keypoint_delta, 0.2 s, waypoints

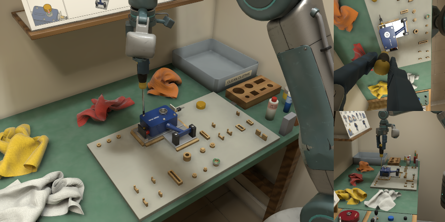R -65 437 775, -3 100 -2, 6 -2 -100, 31. Base. Camera 695, 0 60 80, 100 0 0

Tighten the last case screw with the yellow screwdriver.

R504500506486500482522501513 B500500500
